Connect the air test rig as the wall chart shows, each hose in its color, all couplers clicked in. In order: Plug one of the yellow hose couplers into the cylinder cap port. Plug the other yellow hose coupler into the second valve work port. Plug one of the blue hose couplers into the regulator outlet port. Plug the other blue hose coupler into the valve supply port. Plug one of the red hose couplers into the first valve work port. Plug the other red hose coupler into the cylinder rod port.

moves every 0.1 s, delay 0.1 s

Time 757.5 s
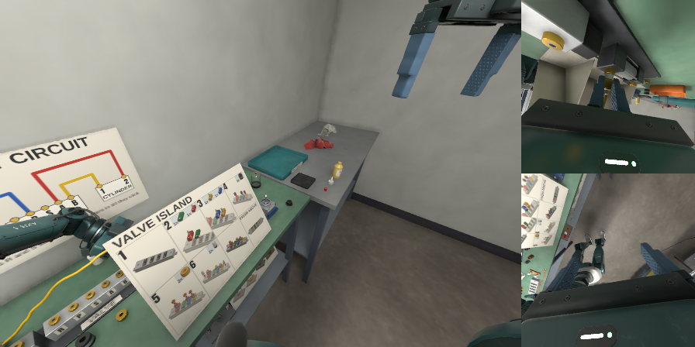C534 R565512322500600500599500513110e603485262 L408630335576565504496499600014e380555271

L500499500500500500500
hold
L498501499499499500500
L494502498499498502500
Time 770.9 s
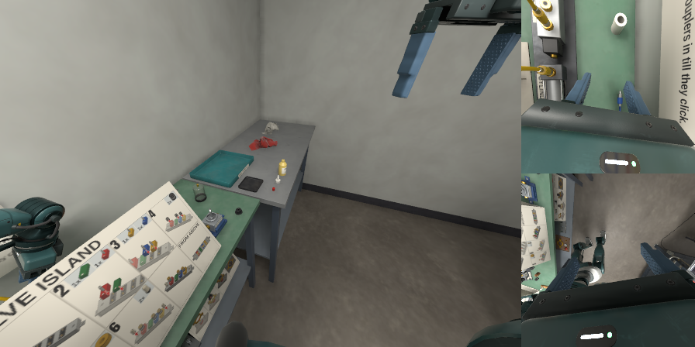C534 R565512322499600500599501513110e602485262 L351623303466586462417491555060e370544255

B508494473
hold
hold
hold
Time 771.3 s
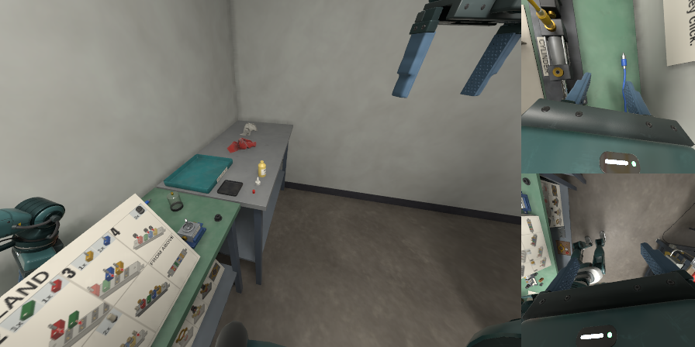C534 R565512322499600500599501513110e602485262 L350623303466586462417491554060e370544256

hold
L501500501
hold
hold
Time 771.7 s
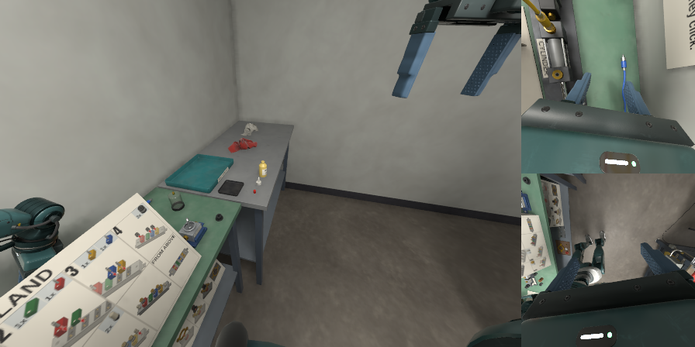C534 R565512322500600500599500513110e602485262 L351623303466586462417491554060e370544256

hold
L497501498
L493502496
L485505492
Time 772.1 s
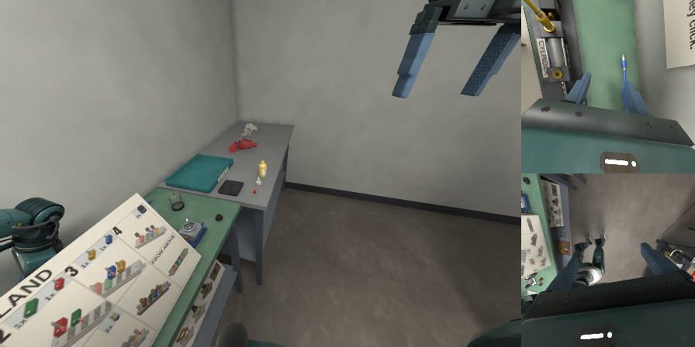C534 R565512322500600500599500513110e602485262 L350624302466586462417491555060e370544255

L478508489499501500500
L473512488
L471514488
L474513491500499500500
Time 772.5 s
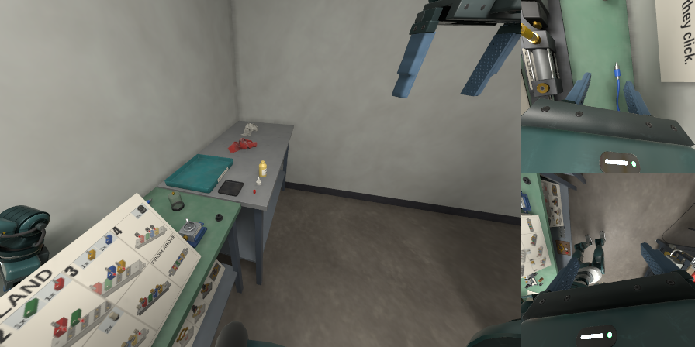C534 R565512322500600500599500513110e602485262 L340628297466586462417491555060e369546253

L479511495
L487508498501499500500
L493505500
L497502501
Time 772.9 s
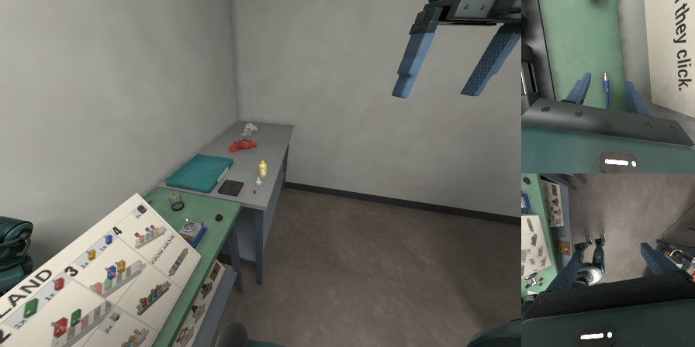C534 R565512322500600500599500513110e602485262 L332632295467586461416492554060e370548254

hold
L500500500
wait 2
L500502500500500500470
L500506501
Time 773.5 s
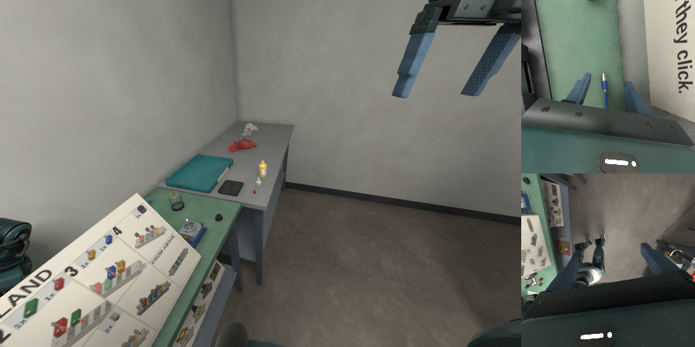C534 R565512322500600500599500513110e602485262 L331633295466586462416491554060e370549254

L500510502500501500500
L500514502
L500518501500501500500
L500519501
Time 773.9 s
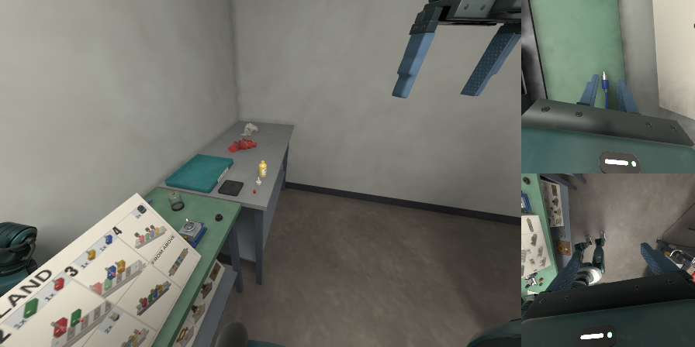C534 R565512322500600500599500513110e602485262 L331638296466586462417491555030e371551256

L500517501
L501514501
L501509500
L500505500
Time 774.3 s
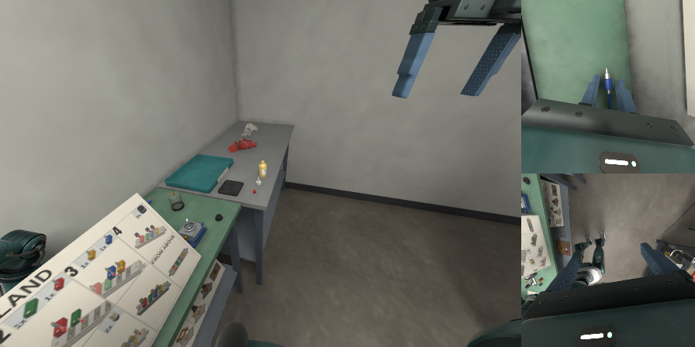C534 R565512322500600500599500513110e602485262 L331645296466586462417491555030e373555260

hold
hold
L500504500501501500471
hold
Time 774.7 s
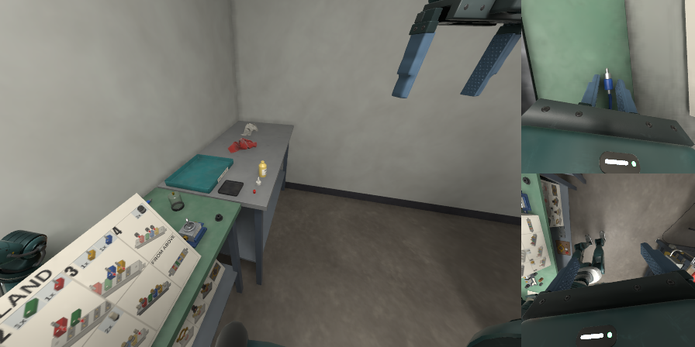C534 R565512322500600500599500513110e602485262 L331645296466586462417491555030e373556260

hold
hold
hold
hold
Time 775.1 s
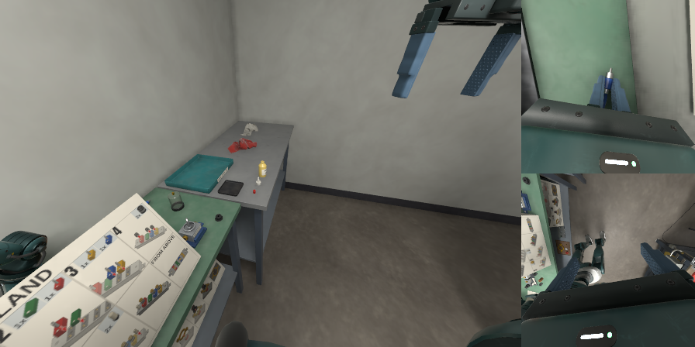C534 R565512322499600500599501513110e602485262 L332645296466586462417492555014e372555260

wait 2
L499498501500500500500
L500493500
L502485500
L503477501
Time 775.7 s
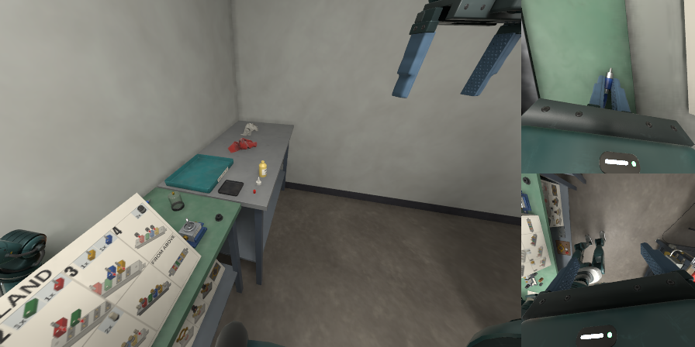C534 R565512322500600500599500513110e602485262 L332643296466586462417492556014e372553258

L507470502500500498500e494483490
L512466502501500497500e493479486
L519466503502499495500e493484484
L525469504503498493500e494488483
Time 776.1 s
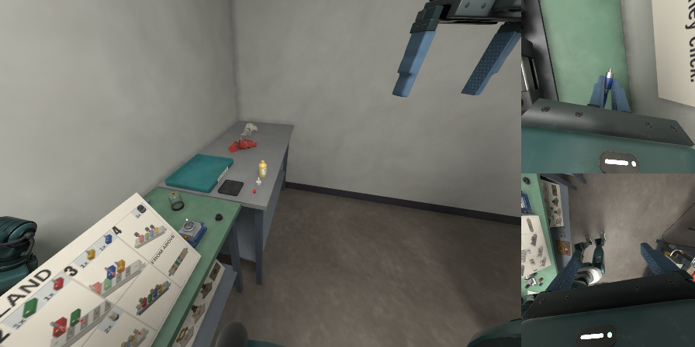C534 R565512322500600500599500513110e602485262 L335631297468587463417493556014e370547253

L527477504504498493500e495493486
L525483504504497493500e498495490
L518490503503497495500e499496495
L512495503502498497500
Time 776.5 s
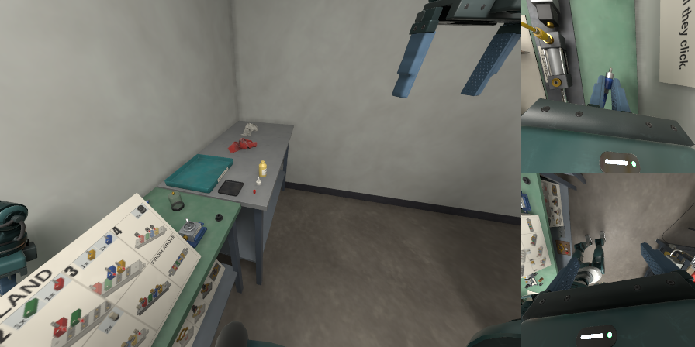C534 R565512322500600500599500513110e602485262 L347620299479593468415499552014e367543247

L506499502501499498500
L502500501
hold
hold
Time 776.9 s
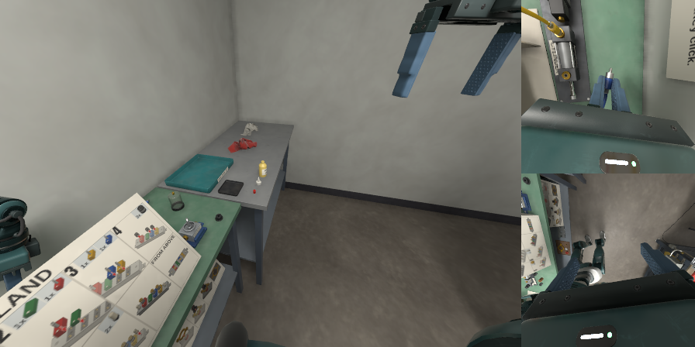C534 R565512322500600500599500513110e602485262 L350619300482593469414500551014e367542246

B499500501
B495503509
B486509523
B477515539
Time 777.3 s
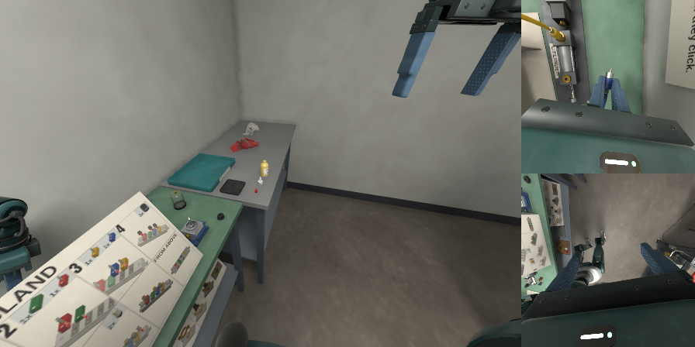C534 R565512322499600500599501513110e602485261 L349619299481593469414500551014e367542248

B468520552
B462523561
B459524566
B460524567
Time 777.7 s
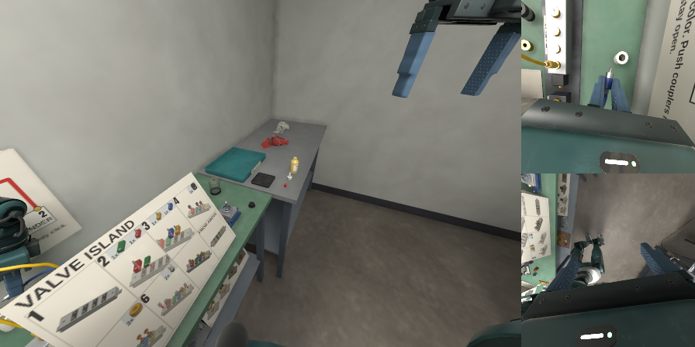C534 R565512322500600500599500513110e605485262 L350619299482593469414500551014e369542252

B462523563
B467520555
B474516544
B483511530
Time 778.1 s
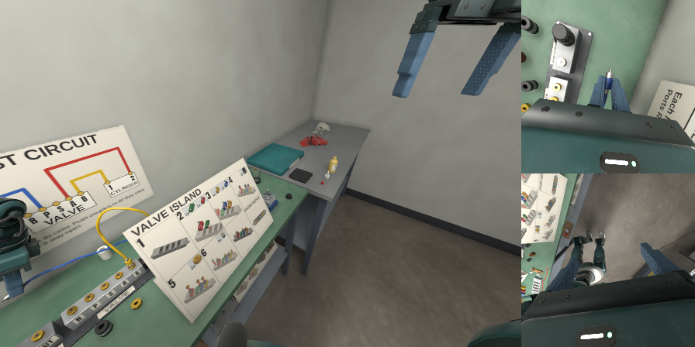C533 R565512322500600500599500513110e604485262 L350619300482594470414500551014e369543250

B492505514
hold
hold
hold
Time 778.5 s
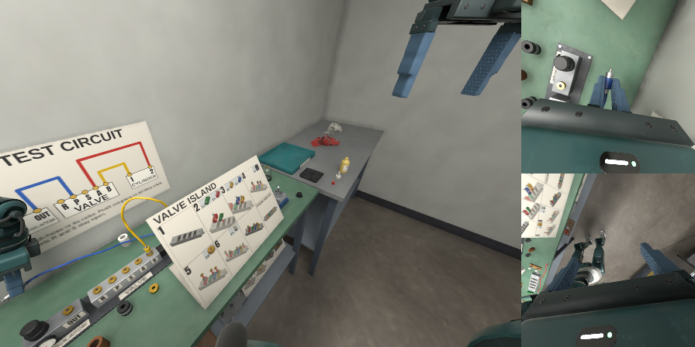C534 R565512322500600500599500513110e602485262 L350619300482593469414500551014e367542246

hold
hold
hold
hold
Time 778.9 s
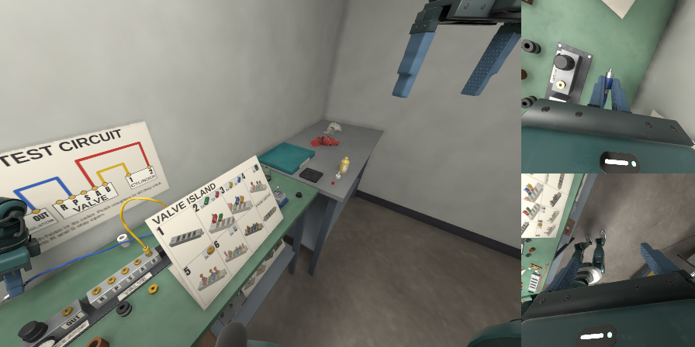C534 R565512322500600500599500513110e602485262 L350619300482593469414500551014e367542246

L499503499499501500500
L498507498498502501500
L497514497497503502500
L496521495496504503500
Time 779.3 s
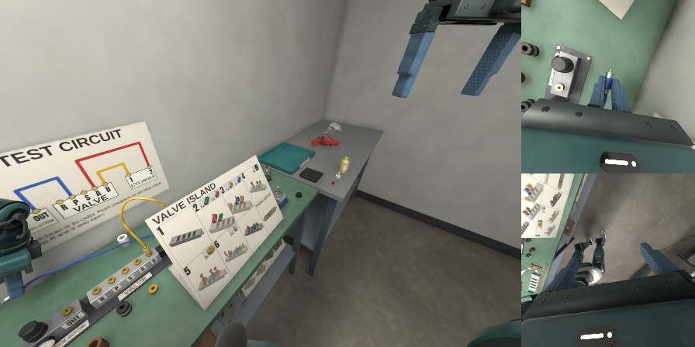C534 R565512322500600500599500513110e602485262 L349622299479592467415500553014e368543248

L494527493495505504500
L492532492495506504500
L493532493495506503500
L494529494496505503500
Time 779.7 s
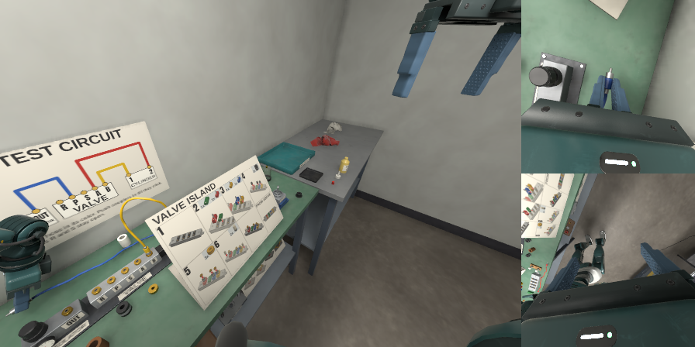C534 R565512322500600500599500513110e602485262 L346634296472588462420500559014e369547252

L496524495498503502500
L498517497
L499511498500500500500
L500506499500500500513
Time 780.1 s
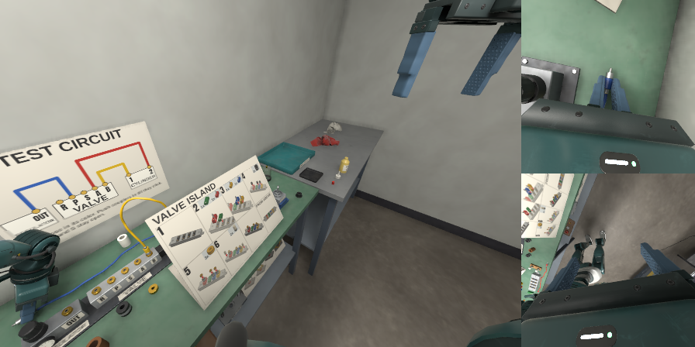C534 R565512322500600500599500513110e602485262 L344643294469586461422500562014e371551256

L500503500
hold
hold
L500499500
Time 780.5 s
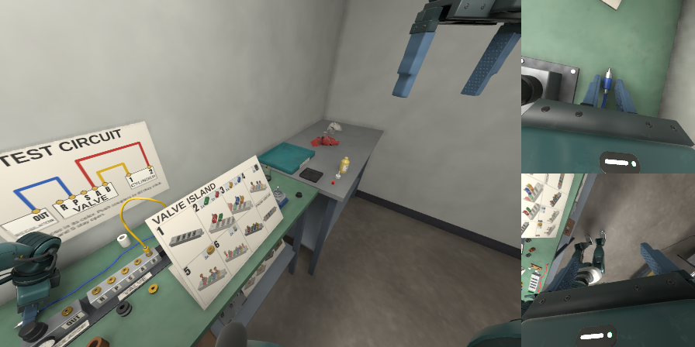C534 R565512322500600500599500513110e602485262 L344645294469586461422500562027e371552256

L500499500499500501500
L500499500497500502500
L500499499494500503500
L499498499492499505500
